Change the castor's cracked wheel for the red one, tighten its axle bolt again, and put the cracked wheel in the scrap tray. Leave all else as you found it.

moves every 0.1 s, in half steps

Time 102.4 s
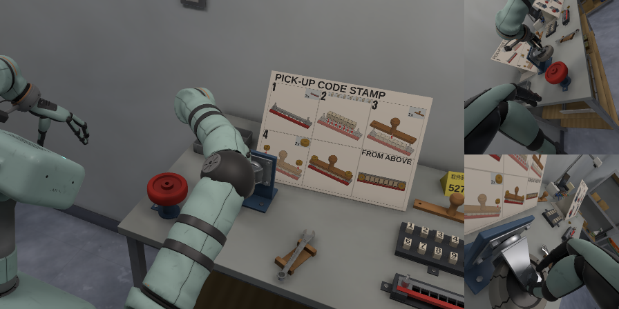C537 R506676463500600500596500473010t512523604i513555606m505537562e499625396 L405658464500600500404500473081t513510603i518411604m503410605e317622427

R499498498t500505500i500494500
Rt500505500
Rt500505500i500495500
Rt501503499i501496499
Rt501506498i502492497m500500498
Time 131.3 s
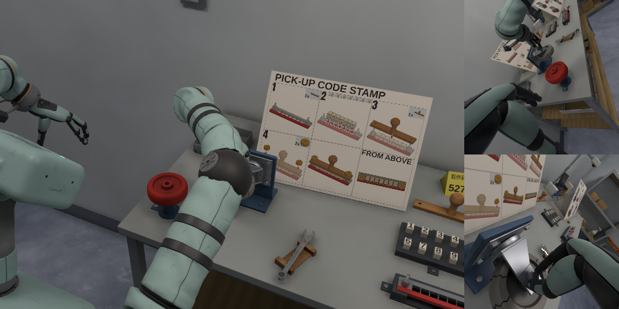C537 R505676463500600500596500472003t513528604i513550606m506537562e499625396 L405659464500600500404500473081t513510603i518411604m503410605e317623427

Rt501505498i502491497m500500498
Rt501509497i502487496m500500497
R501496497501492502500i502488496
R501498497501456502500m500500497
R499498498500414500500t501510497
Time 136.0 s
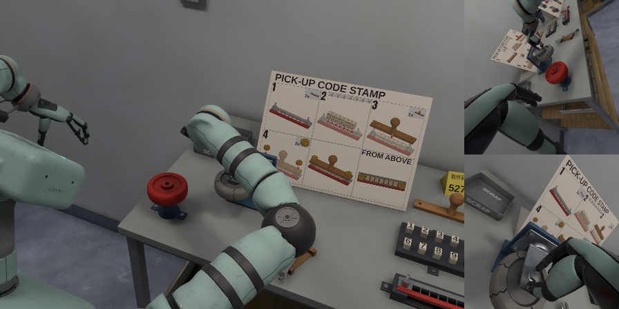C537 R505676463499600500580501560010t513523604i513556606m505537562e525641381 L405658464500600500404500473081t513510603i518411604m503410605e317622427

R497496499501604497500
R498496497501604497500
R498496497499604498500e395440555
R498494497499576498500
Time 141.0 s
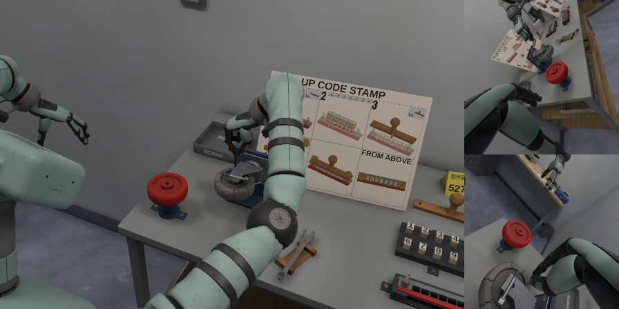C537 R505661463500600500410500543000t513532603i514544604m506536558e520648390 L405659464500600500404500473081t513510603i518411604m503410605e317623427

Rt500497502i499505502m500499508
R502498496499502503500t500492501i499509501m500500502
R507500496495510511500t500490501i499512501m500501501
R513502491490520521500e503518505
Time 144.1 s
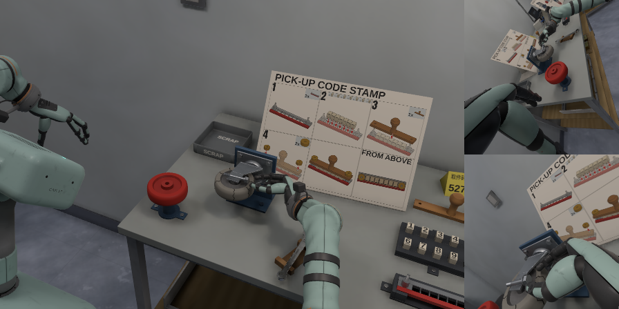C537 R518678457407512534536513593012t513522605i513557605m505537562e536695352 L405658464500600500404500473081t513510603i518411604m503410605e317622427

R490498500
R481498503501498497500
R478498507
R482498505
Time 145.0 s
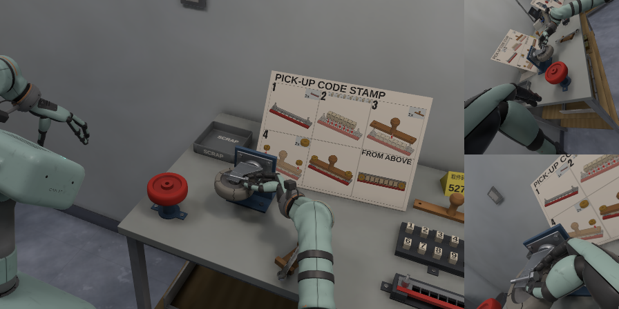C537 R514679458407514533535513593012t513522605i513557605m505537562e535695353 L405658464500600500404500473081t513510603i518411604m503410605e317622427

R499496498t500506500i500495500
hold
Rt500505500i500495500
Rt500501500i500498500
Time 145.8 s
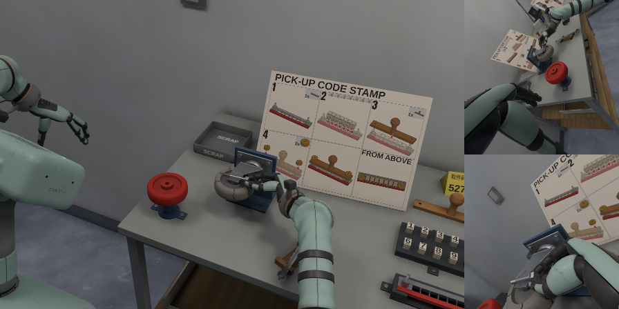C537 R514679458407514533535513593002t513529604i513550605m506537560e535695353 L405658464500600500404500473081t513510603i518411604m503410605e317622427

Rt501510497m500500497
hold
Rm500500497
hold
Rm500500498
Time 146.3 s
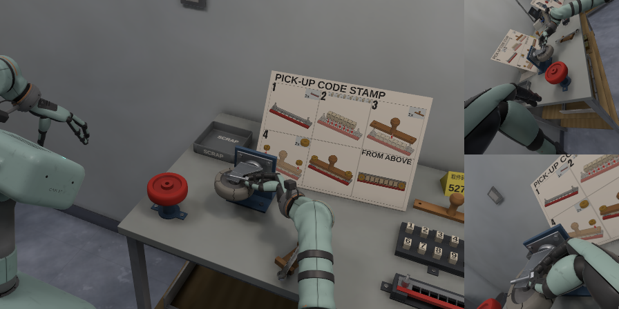C537 R514679458407514533535513593002t513529604i514550605m506537556e535695353 L405658464500600500404500473081t513510603i518411604m503410605e317622427

hold
Rm500500498
hold
Rt502510497m500500498
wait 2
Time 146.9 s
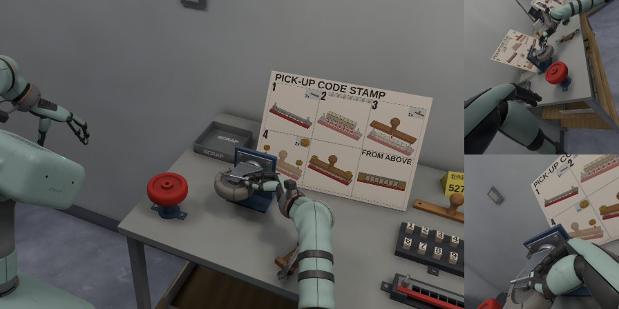C537 R514679458407514533535513593002t513529604i514550605m506537553e535695353 L405658464500600500404500473081t513510603i518411604m503410605e317622427

hold
hold
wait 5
R499490498497498492500
R499482498494498485500
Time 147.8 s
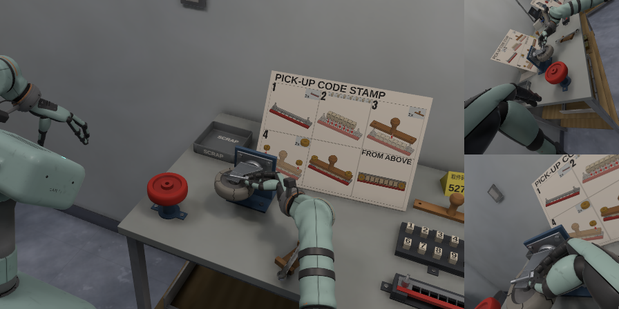C537 R514678458407519532535513593002t513529604i514550605m506537553e536694353 L405658464500600500404500473081t513510603i518411604m503410605e317622427

R498478501494498480500
R497478502493498478500
R494472502489496473500
R492470503488496467500
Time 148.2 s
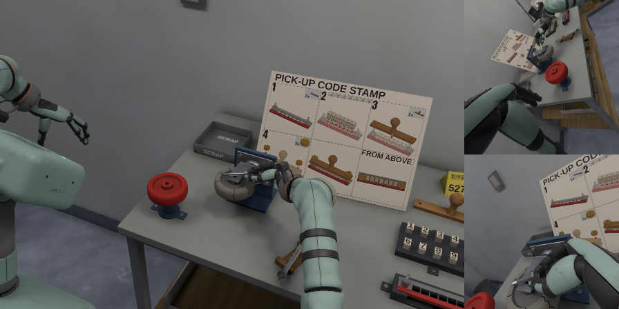C537 R513674459412538528535513593002t513529604i514550605m506537553e538685356 L405658464500600500404500473081t513510603i518411604m503410605e317622427

R492468503486496466500
R492468503488496467500
R492472503491496472500
R494480502493496478500
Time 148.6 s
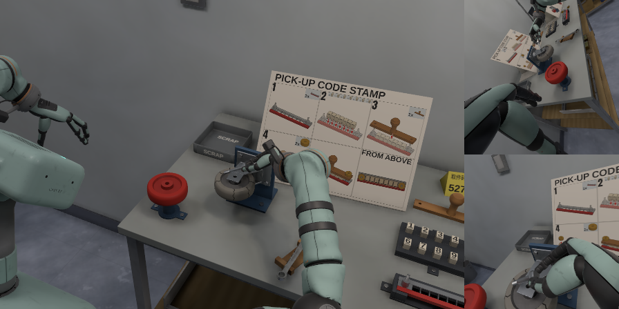C537 R512669460422559521535512593002t513529604i514550605m506537553e539674361 L405659464500600500404500473081t513510603i518411604m503410605e317622427

R497488499497498488500
hold
hold
R499496498500500500500
L494496499503502501500
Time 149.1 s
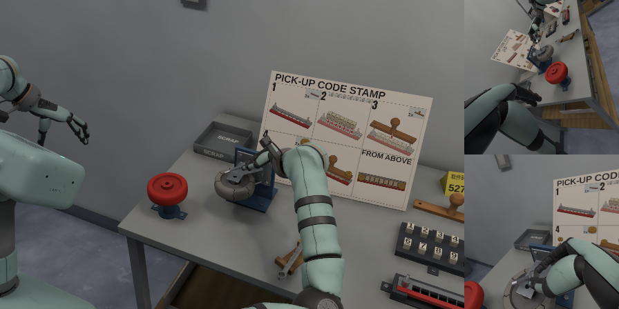C537 R512669460424561520535512593002t513529604i514550605m506537553e539671362 L405659464500600500404500473081t513510603i518411604m503410605e317622427

L485496506511506502500
L472494512519514504500e487504492
R498496497 L459492518529522507500e480504485
L450492522540528509500e472512483
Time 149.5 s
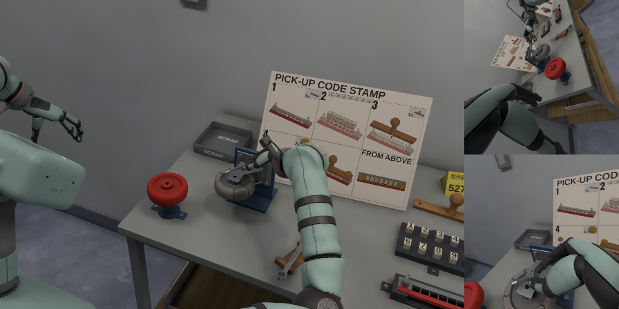C537 R512669460424561520535512593002t513529604i514550605m506537553e539672362 L399658468498599514401500483081t513510603i518411604m503410605e313624425

L442494525548534513500e464518483
L440496529553542517500e463526484
L443500529557550520500e463534489
L453504527559556523500e465542495
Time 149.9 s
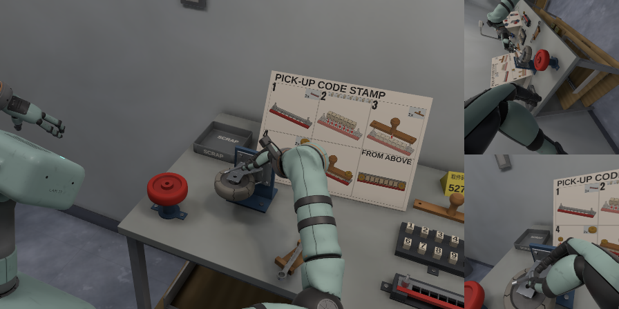C537 R512669460424561520535512593002t513529604i514550605m506537553e539672362 L387657475498585552401490513081t513510603i518411604m503410605e304631421

L471506525563562525500e472546502
L491510518567568527500e480552513
L513510513569572530500e492552524
L537508504569576530500e504548534
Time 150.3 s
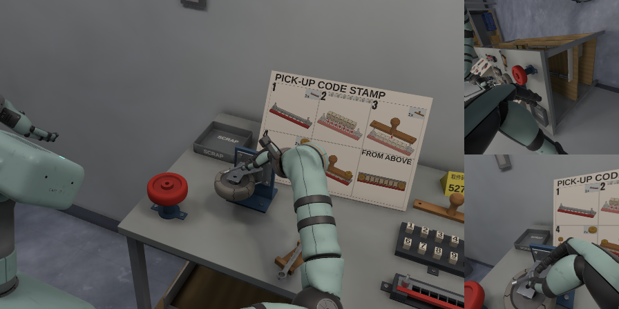C537 R512669460424562520535512593002t513529604i514550605m506537553e539672362 L386659481520551583423455546081t513510603i518411604m503410605e299644425

L557504491571578529500e514546541
L572498478572578528500e524542549
L581492467572578528500e534534554
L583490458568572526500e540524552
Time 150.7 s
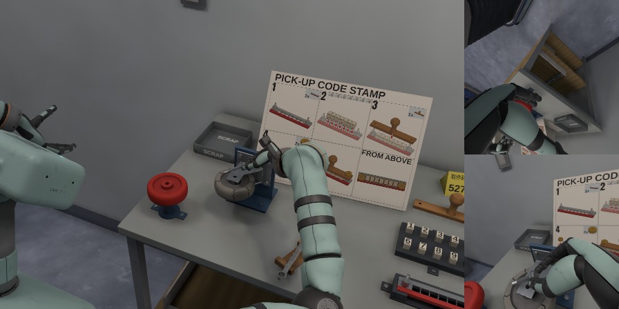C537 R512669460424562520535512593002t513529604i514550605m506537553e539671362 L402658478563516576468416544081t513510603i518411604m503410605e304652434

L579490453562566523500e544514550
L570490453557558520500e541512542
L557490456547548516500e538504535
L541490465537536511500e528500524
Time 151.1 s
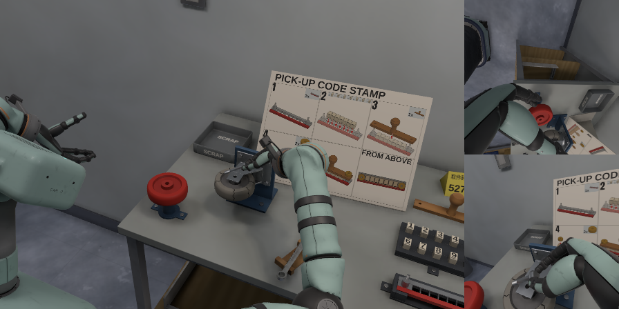C537 R512669460424561520535513593002t513529604i514550605m506537553e539672362 L419656467589502546496401511081t513510603i518411604m503410605e312653443

L525492473524524508500e518502516
L510496483511512502500e510502508
hold
L499496498500500500500
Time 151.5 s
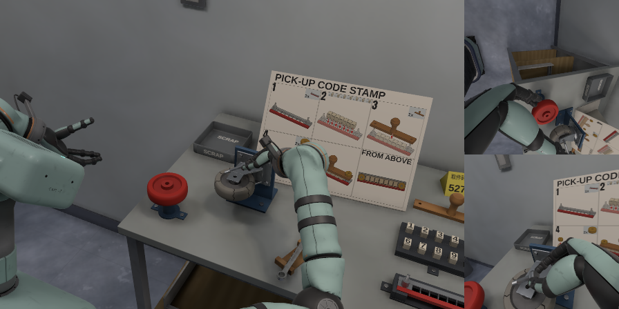C537 R512669460424561520535512593002t513529604i514550605m506537553e539671362 L423655464594500535500400500081t513510603i518411604m503410605e314653445

hold
hold
hold
R499490498504490495500 L514500493500496500500t500498501i500502501m500502500
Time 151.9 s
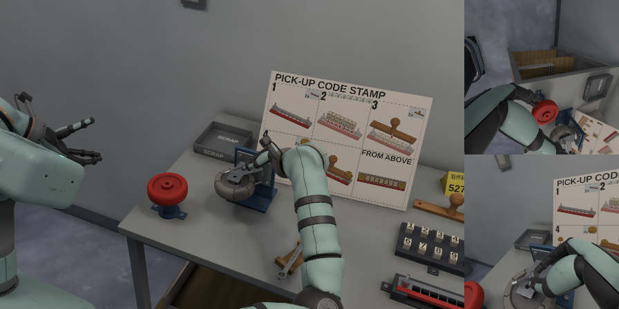C537 R512669460424561520535512593002t513529604i514550605m506537553e539671362 L423655464594500535500400500081t513510603i518411604m503410605e314653445

R499482498507480488500 L537502487500494500500t500493501i500507501m500508500
R499478498509474482500 L564508481500488500500t500489501i500511501m500512500
R501474497511468478500 L587512472500484500500t500487500i500512500m500512500
R501472497511464478500 L606512464500482500500t500488500i500511500m500512500
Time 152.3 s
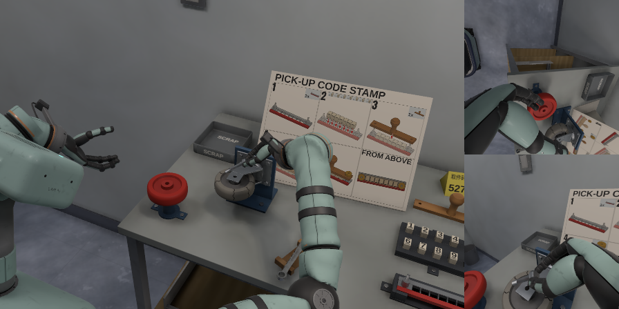C537 R512665460429570510517503599002t513529604i514550605m506537553e537669367 L436658460590500543500400500065t513499605i518423606m503422605e332654455

R499472496513464479500 L614512461500480500500t500496500i500502500m500502500
R498472494511464478500 L616512460500478500500t501482499i500512500m500508500
R497472492513464477500 L616514460502478499500t500497500i500503500m500503500
R497474492513464477500 L616514460502478499500t500486498i500508499m500506499
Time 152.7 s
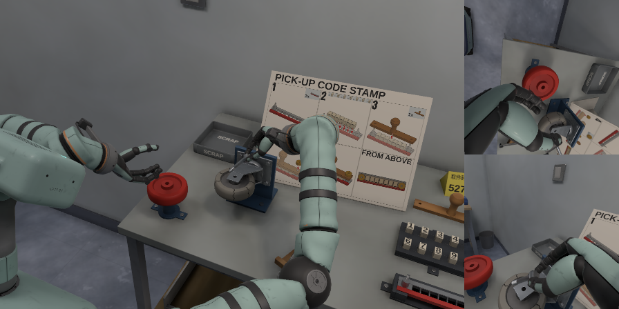C537 R513660459441580499488493599002t513529604i514550605m506537553e533665374 L462661453582500557500400500042t513486604i518433606m503430605e367650460

R500478493511464478500 L612516462499478498500t499505500i500497500m500500499
R500482493511464478500 L603530466499478498500i500497500m500499500
R497484492513464477500 L587544472500480500500
R498482489512464475500 L561562483500482500500e580540468
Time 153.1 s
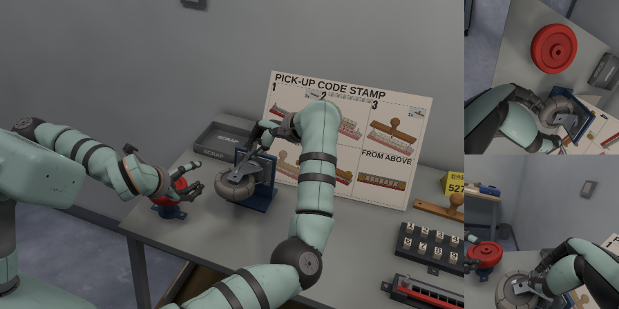C537 R514657457456590493460488591002t513529604i514550605m506537553e530660380 L486668447572500570500400500047t512490604i518431605m503430605e395648452

R498482489510464476500 L536574492499484498500
R498484489511464478500 L523572506499486498500
R498484489513464477500 L522558514500490500500
R498486487513464477500 L523536520500494500500
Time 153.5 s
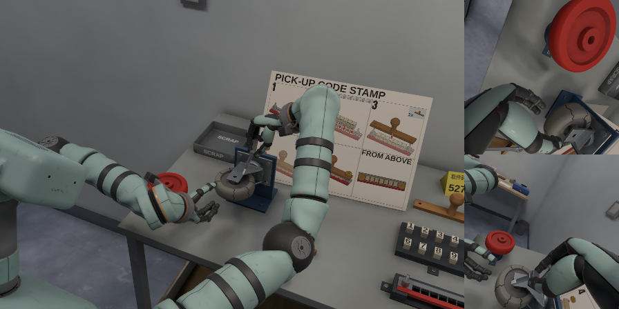C537 R515654455475597492434489575002t513529604i514550605m506537553e526654385 L493683448564499577500400499048t512491604i518430605m503430605e405658447

R500486486511464478500 L524518528
R500486486510464476500 L521506527
R499486488511466478500 L516500523
R498488489509472482500 L507498514
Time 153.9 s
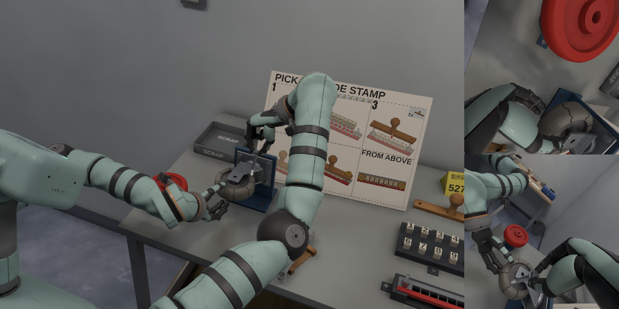C537 R517652453493600497415496553002t513529604i514550605m506537553e523650387 L498686454563500578500400500048t512491604i518430605m503430605e407660446

R499490491507480486500
R498492494504488492500
hold
hold
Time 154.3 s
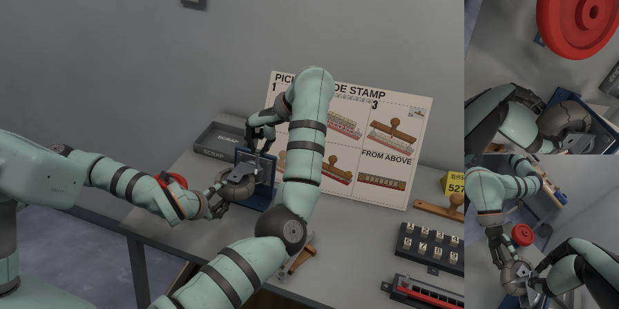C537 R517651452500600500410500544002t513529604i514550605m506537553e523648387 L499686454563500578500400500048t512491604i518430605m503430605e407660446

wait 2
R495496496 L496496501
hold
R495498496
hold
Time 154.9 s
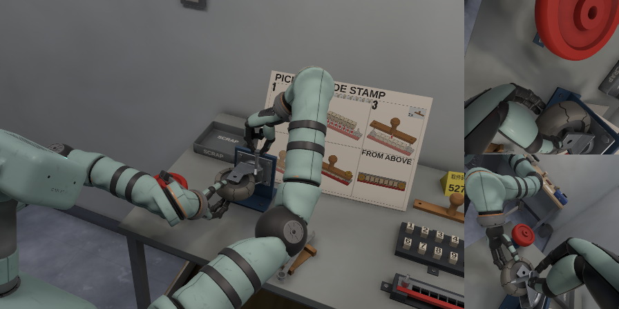C537 R517651452500600500410500544002t513529604i514550605m506537553e523648387 L498686455563500578500400500048t512491604i518430605m503430605e407660446

hold
hold
Lt500494500i500505500m500505500
hold
Li500505500m500505500
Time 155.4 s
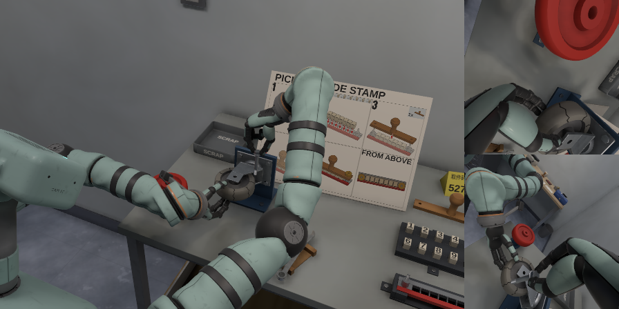C537 R517652452500600500410500544002t513529604i514550605m506537553e523648387 L499686455563500578500400500041t512487604i518434605m503434605e407660446

R496496498 Lt500496500i500505500m500505500
Lt500496500i500505500m500505500
Lt500496500i500506500m500505500
Lt500496500i500506500m500505500
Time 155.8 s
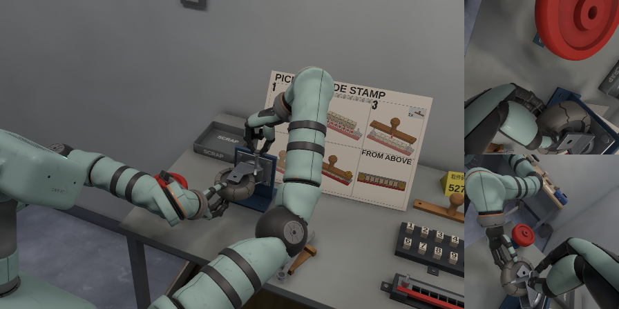C537 R517651452500600500410500544002t513529604i514550605m506537553e523648387 L499686455563500578500400500031t512483605i518440605m504439605e407660446

Lt500501500i500506500m500505500
Li500501500m500505500
Lt501492499i500505499m500501500
Lt502475493i499513496m500504498
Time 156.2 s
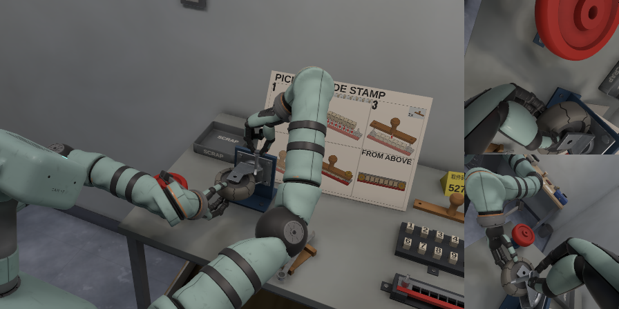C537 R517652452500600500410500544002t513529604i514550605m506537553e523648387 L499686455563500578500400500027t512483605i518443606m504443606e407660446

Lt504464486i499522492m500509496
L494496495t504463483i499525489m500512494
L490494485500502500500t504463483i499526488m501514494
L482494474500508500500
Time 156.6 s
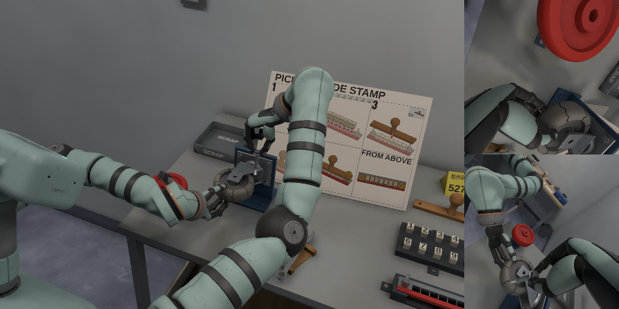C537 R517652452500600500410500544002t513529604i514550605m506537553e523648387 L498686453564500577500400500024t512480604i519444605m504443605e406660446

L474494462500512500500i497526489
L466494450500516500500t505463483i496525489
L461494442500520500500
L466496446500520500500
